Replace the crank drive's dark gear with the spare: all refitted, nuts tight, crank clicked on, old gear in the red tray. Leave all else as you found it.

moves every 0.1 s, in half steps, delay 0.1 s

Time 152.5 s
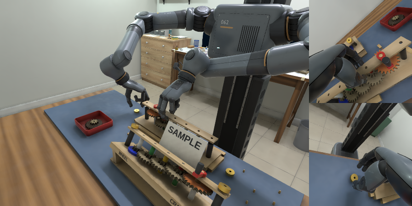C528 R481602442500600499597500524037t517520624i526573625m506574625r487540567e487517506 L516589400499600500574501567024t517472623i526431624m506432624r486457556e603521360

L500498500i500512497m499512495
Li500512497m499512495
Li500512497m499512496
Li500512497m499511496
L500502500i500512497m499511496
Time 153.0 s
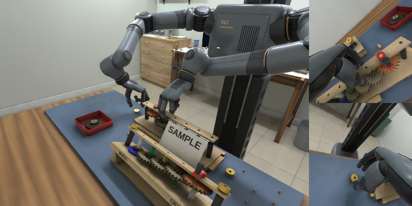C528 R481602442500600499597500524038t517519624i526574625m506574625r487540567e487517506 L516589400500600500574500567024t517472623i526431624m506432624r486457556e603521360

L500504500i500512497m499512496
L500506500499500501500i500512497m499512496
L501506499i500512497m499512496
L501506499i500512497m499512495
L500506500i500512497m499512495
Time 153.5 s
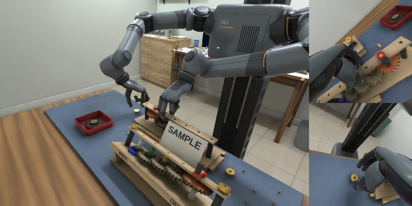C528 R481602442500600499597500524038t517519624i526574625m506574625r487540567e487517506 L516591399499600499574501567024t517472623i526431624m506432624r486457556e603522360

Li500512497m499512495
Li500512497m499512496
Li500512497m499512496
Li500512497m499512496
L501500501i500512497m499512495
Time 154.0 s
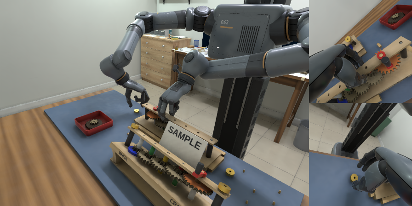C528 R481602442500600499597500524038t517519624i526574625m506574625r487540567e487517506 L516591400499600499574501567024t517472623i526431624m506432624r486457556e603522360

L501506501i500512497m499512495
L500510500i500512497m499512495
L500510500503500500500i500512497m499512496
L500506500i500512497m499512496
Li500512497m499512496
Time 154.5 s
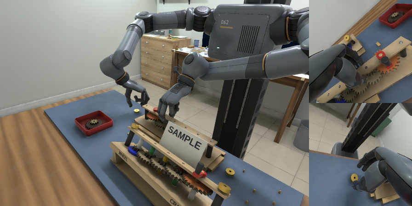C528 R481602442500600499597500524038t517519624i526574625m506574625r487540567e487517506 L516593400499600500574500567024t517472623i526431624m506432624r486457556e603523360

Li500512497m499512496
Li500512497m499512495
Li500512497m499512495
Li500512497m499512495
Li500512497m499512496
L501502499i500512497m499511496
Li500512497m499511496
Li500512497m499512496
Li500512497m499512496
Li500512497m499512496
R500502500 Lt501483495i500509498m499509497
R501508499 Lt500494498i500503499m500503499
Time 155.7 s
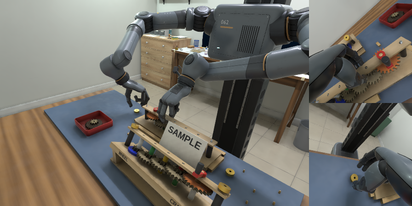C528 R481602442500600499597500524038t517519624i526574625m506574625r487540567e487517506 L516593400499600500574500567024t517472623i526431624m506432624r486457556e604523360

R501514499 Lt500501500i500499500m500499500
R500512500 Lt500501500
R500506500 L500498500t500501500i500498500m500498500
L500484500t500502500i500498500m500498500e500486497
L503470497t500505500i500495500m500495500r500501502e503476494
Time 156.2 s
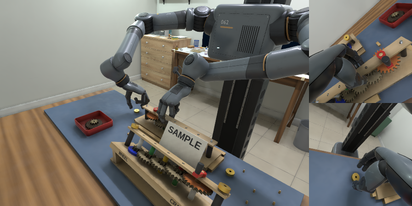C528 R481604442500600499597500524038t517519624i526574625m506574625r487540567e487518506 L516593399500600500574500567029t517475623i526429624m506429625r486457556e603522360

R500500500 L517460483500498500500t500505500m500496500r500501505
L534458463500494500500i500498500m500498500r500501505
L552474445500490500500r500501505
L565492432500488500500i500501500r500501505e579478474
L569500428500488500500r500501504
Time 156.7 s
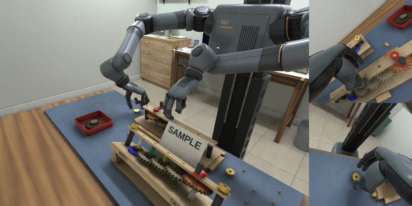C528 R481604442500600499597500524038t517519624i526574625m506574625r487540567e487518506 L524585390499600500571501571038t517480623i526425624m506426625r487459562e617516354

L569500428500488500500r500501503
L569500428500488497500
L569500428500488497500r500500501e583476496
L569500428500488500500e585472503
L568502426500488500500e582474508
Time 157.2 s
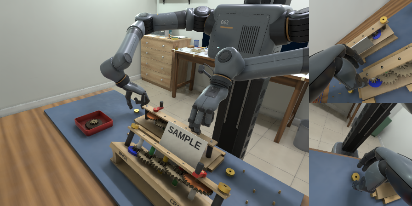C528 R481604442500600499597500524038t517519624i526574625m506574625r487540567e487519506 L543585370499600500562500578038t517480623i526426624m506426625r487460566e641510352

L568510429500488500500e575478513
L564524433500490500500
L548552449499492499500
L531578466499494499500
L520576480500496500500
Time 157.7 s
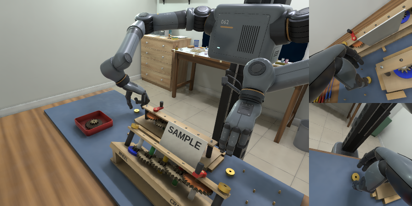C528 R481604442500600499597500524038t517519624i526574625m506574625r487540567e487518506 L559593354499600500555500584038t517480623i526426624m506426625r487460566e654510355

L513560487
L507536493500498500500
L504516499
L501504499
hold
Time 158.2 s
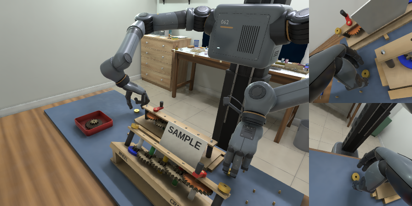C528 R481604442500600499597500524038t517519624i526574625m506574625r487540567e487518506 L561604351499600500553500585038t517480623i526426624m506426625r487460566e654515355

L500500500
hold
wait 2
R499508499 L500508503
R496516499 L499518504e492502497
R497522500 L500522503e489504497
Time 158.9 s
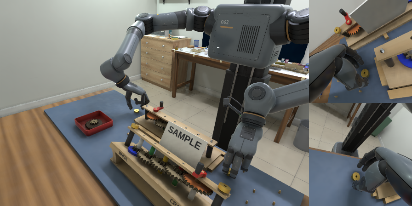C528 R480606442500600499597500524038t517519624i526574625m506574625r487540567e487519505 L561606352499600500553500585038t517480623i526426624m506426625r487460566e653515354

R500522500 L500520500e490510499
R500514500 L500516500e497512500
R500506500 L500508500
hold
hold
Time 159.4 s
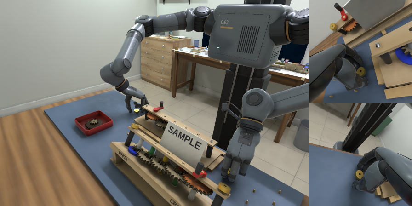C528 R480609442500600499597500524038t517519624i526574625m506574625r487540567e487521504 L561610351499600500553500585038t517480623i526426624m506426625r487460566e652517354

hold
Rt500506500i499494500m500494500 Lt500495500i500505500m500506500
Rt500511500i499488500m500489500 Lt500490500i499510500m500511500
Rt500512500m500488500 Lt500489500i499511500m500512500
Rt500503499i500498499m500498499r500500499 Lt500499500i500501500m500501500
Rt501507498i500497498m500498498r500500497 Lt501496499i500501500m500502499r500500499
Rt501513496i500494498m500495497 Lt501490497i500503498m500504497r500500497
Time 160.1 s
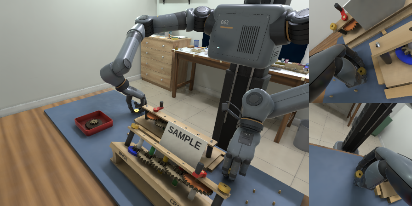C528 R480609442500600499597500524021t517528623i525565625m506565624r487540567e487521504 L561610351499600500553500585022t517473623i525434625m506434625r487460566e652517354

Rt501514496i499492498m500493498r500500497 Lt501485496i499507498m500508497
Rr500500497 Lr500500497
Rr500500497 Li499506499r500500497
Rr500500497 L500498500
R501494501r500500497 L500494500r500500497
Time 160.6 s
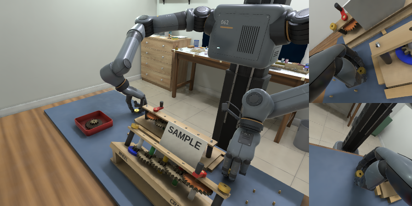C528 R480609442500600499597500524018t517530623i525564624m506565624r487540562e487521504 L561610351499600500553500585018t517470623i525435624m506436624r487459562e652517354

R503484497500496500500 L499482501
R508460486500478500500r500501497 L496456507500494500500r500500497
R518436473500458500500 L489430514500486500500
R528420460501438501500e500468455 L482414518500478500500
R534416452503426500500r500501499e503466438 L477414523501472499500r500499499
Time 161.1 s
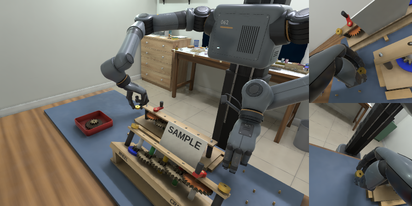C528 R483599438500600499590500544018t517530623i525564624m506565624r487541558e487516499 L559599353499600500547500588018t517470623i525436624m506436624r487459558e651512354

R537430446503418500500e507474431 L473434527501468499500e450486490
R537450446500416500500e513484428 L470458530501466499500
R532472450500422500500e514478435 L468476533500464500500t502488497r500499499
R527492462501436501500e514478441 L469490534499464499500
R518500476501460501500e510488462 L473496530499468499500
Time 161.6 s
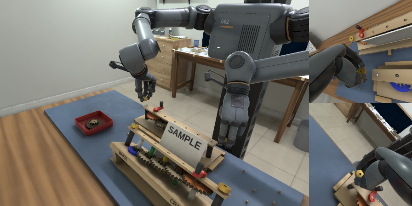C528 R492585424500600500536500593017t517530623i525564624m506565624r487542557e490510481 L552586361499600501518499598018t517470623i525436624m506436624r487458557e636513352

R508500489500480500500 L476498524500474500500
R503500497 L484502516500482500500
L492500508500492500500
Lt501490497m500506498r500499500
Lt501493498i500504499m500504499
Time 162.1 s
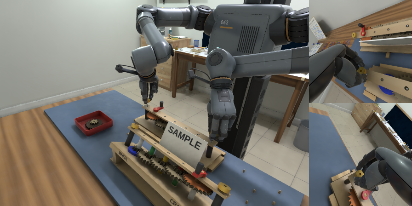C528 R494585422500600500523500597017t517530623i525564624m506565624r487542557e490510479 L547585365499600500500500600018t517470623i525436624m506436624r486458557e628516352

L500500500
hold
hold
hold
R500510500 L501508501
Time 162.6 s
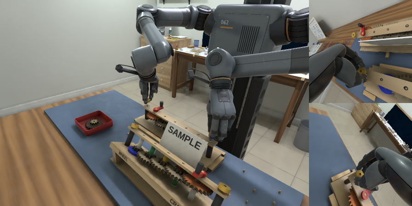C528 R494585422500600500523500597017t517530623i525564624m506565624r487542557e490510479 L547586365499600500500500600018t517470623i525435624m506436624r486457557e628516352

R500520497 L501516501500498500500
R500518497 L500516500
R500510500 L499510499
R500506503 L500506500
R501506501 L501504501
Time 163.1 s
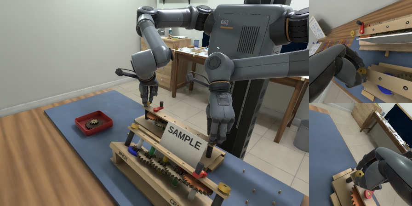C528 R494589421500600500523500597018t517530623i525564624m506564624r487542557e491512478 L547589365499600501499499600018t517471623i525436624m506436624r486457557e627518353

Lt500492498
L500502500t500491498m500505499
Li500505499
Lm500505498
R501502501500508500500 L500500500500508500500t501488497i500505499m500506498
R501500501500546500500 L500500500500546500500
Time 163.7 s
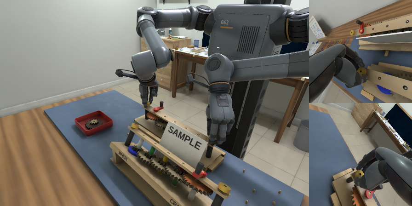C528 R494589421500600500523500597017t517530623i525564624m506564624r487542557e491512478 L547589365499600500500500600018t517471623i525436624m506436624r486457557e628518353

R500500503500586500500e492504520 L501498501500586500500e571466497
R501500501499606499500 L501498501500606500500t501487497
R501500501499610499500e485498552 L501498501500612500500t501486496i500506498m500507497
R501500501499610499500 L503498500500612500500
R501500501499606499500 L503498500501608501500
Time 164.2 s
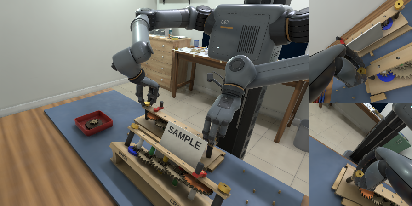C528 R494589422500600500588500547018t516530623i525564624m506564624r487542557e488512490 L548589366501600500575499566018t517470623i525436624m506436625r486457557e648508353

R501500501499594499500e489486574 L503498500501596501500e531460511
R503500500500582500500 L501498499501584501500
R501500499500572500500 L501498499501574501500
R501500499499558499500 L501498499501558501500e469442503
R501500499499546499500 L500498497501546501500
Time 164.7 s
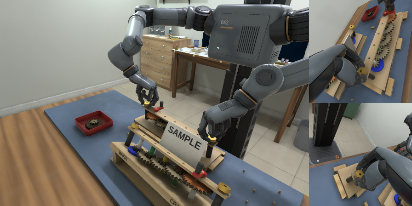C528 R494589422500600500595500469018t516529623i525563624m506564624r487542557e486509507 L548589366500600500600500492017t517470623i525436624m506436624r486457557e649496355

R501500499499540499500 L500498497500540500500e463456503
R501500499499540501500 L500498497497538500500
R501500499499540501500e504480527 L500498497499540499500e492516494
R501500499500548500500t502514496r500501499 L499498499499550499500e500548489
R500500497500562500500 L501498499501564499500e496560487
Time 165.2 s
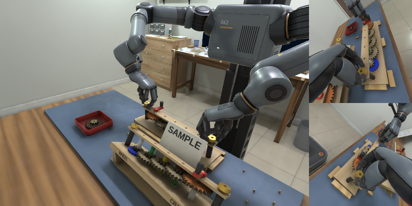C528 R494589422500600499576500435018t516529623i525563624m506564624r487542557e487504516 L548589365500600499589500455018t517470623i525436624m506436624r486457557e644495354

R499500499500572500500 L500498500501574499500
R497500500499568501500e511462525 L499498501501570499500
R497500500499558501500 L499498501500558500500
R500500500499550499500 L500498500500552500500
R503500500499548499500 L500498500501550499500
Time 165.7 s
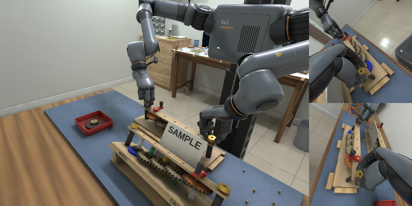C528 R494589422499600500527500404017t517529623i525563624m506564624r486543556e490496523 L548589365499600499549500413018t517470623i525436624m506436624r486457557e636505352

R503500500499552499500e503524525 L500498500501552499500
R503502500500560500500 L500498500499560499500
R501502499500570500500 L500498500499570499500
R501500499499578501500 L500498500499578499500e434514507
R501500499499592501500 L500498500500592500500
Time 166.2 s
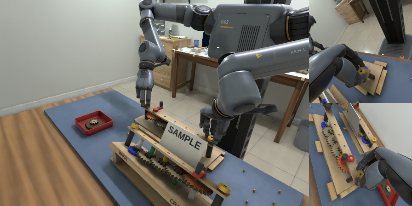C528 R494589422499600500471500404017t516530623i525563624m506564624r486543556e490506527 L548589365499600500494500400018t517470623i525436624m506436624r486457557e622509353

R500500497499606501500e486544452 L499498501499604499500e422504516
R499500499500612500500 L499500501499610499500e422494521
R499500499501612501500 L499500501499610499500
R500500500501612501500t504513497 L499500501497610500500e458498517
R500500500501596501500 L501500501497598500500
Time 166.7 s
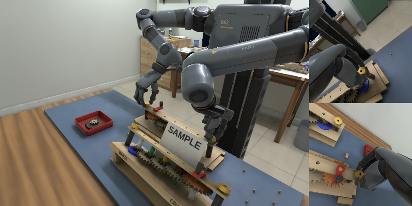C528 R494589421499600499404499471018t516530623i525563624m506564624r486543556e487518509 L548589365498600501414499449017t517470623i525436624m506437624r486457557e605510358

R501500501504556501500 L501498501499556499500
R501500501 L501500501499518499500
hold
R501500501500500500500 Lm500506498
Lt500491497i500504499m500504498
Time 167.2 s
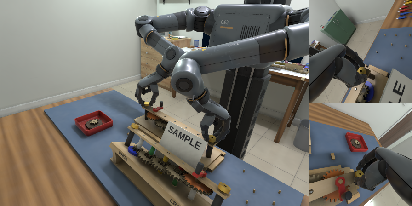C528 R494589421499600500400499506017t518530623i525564624m506564624r486543556e487522503 L548589365499600501402499482018t517470623i525436624m506437624r486457557e604509358

hold
Rt501508498i500495499m500496499 Lt500494498i500503499m500503499
R499500501t500502500i500499500m500499500 Lt500498500i500501500m500501500
Rt500499500i500501500m500501500 Lt500500501i500499500m500499500
Rt500499500i500501500m500502500 Lt500501500i500498500m500499500
R499500501500486500500t500498500i500502500m500502500e499486507 L500500500500486500500t500501500i500498500m500498500
R500500500500446500500t500498500i500503500m500503500 L500500500500444500500t500502499i500497500m500497500e507498496
R500498500500410500500t500495500i500505500m500505500r500499503 L500498500500408500500t500505500i500495500m500494500r500501502
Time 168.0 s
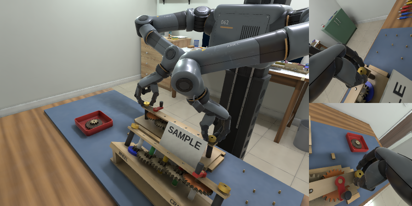C528 R494589421499600499400499496023t518527623i525566625m506567624r486543556e487519507 L548590365499600500404499473022t517473623i525434624m506434624r486457557e604509358

R501498501500394500500t500495500r500499505 L501496501500394500500r500501505
R503498503500390500500r500499505 L503496500500392500500r500501505e555500479
R503498503500388500500t499498500r500499505 L503498500501390501500r500501505
R501498501499394499500r500499505 L501498499501394501500r500501505e571484483
R500498503499408499500r500499505 L501500499503408500500r500501504
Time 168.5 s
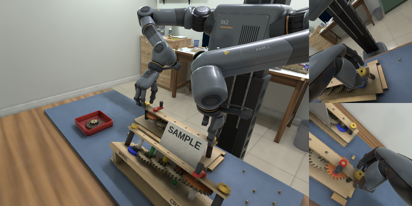C528 R494589422498600501448500415032t517522623i526571625m506571624r487541563e490508527 L548589365499600499470499405032t517477623i526429624m506429624r487459563e619508353

R499496501499420499500 L500498500501420501500r500501503
R497498500499428499500 L501500501501428501500
R499496499499440499500e499442467 L500498500501440501500e548482500
R499498499499452499500 L500498500501452501500
R496498499500458500500 L500498500500456500500
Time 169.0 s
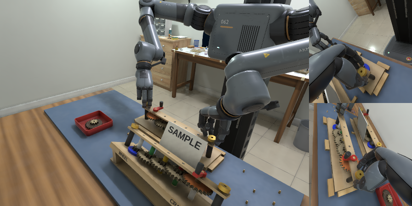C528 R494589422499600499513499401032t517522623i526571625m506571624r487541567e490495522 L548589365499600500536500407032t517478623i526429624m506429624r487460567e634504352

R496500501501458501500e496494479 L501500501500456500500
R501500501501450501500 L500500500499452501500
R503500503501438499500 L500500500499440501500
R503498500501430499500 L500500500500432500500e535460510
R503498500500434497500 L500500500500434500500
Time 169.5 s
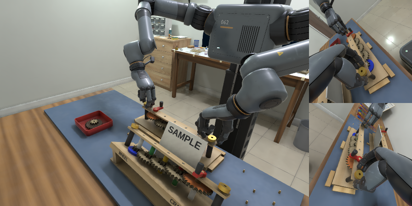C528 R494589422499600499558500419032t517522623i526571625m506571624r487541567e488499516 L548589365500600499576499435032t517478623i526429624m506429624r487460567e643498353

R501500499500444497500 L500498500499446501500e510458510
R500500500501454499500 L501498501500456503500
R500500500501460501500 L501500501501460501500
R500500500501460501500e497510466 L501502504503460500500
R501500501500456500500 L500500503500458500500
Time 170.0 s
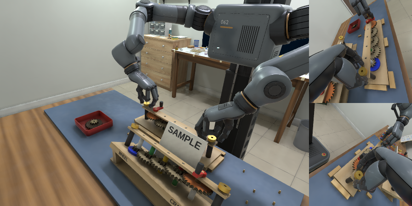C528 R494588422500600499589500454032t517522623i526571625m506571624r487541567e487504508 L548589366500600500597500476032t517478623i526429624m506429624r487460567e647493355

R500500500500446500500 L500502500500446500500
R500500500501436501500e500514443 L500500500499436501500
R500502500501430501500 L499500499499428501500
R499500499501416501500e508512432 L497498500499414501500
R497500500501400501500 L496500501501398501500
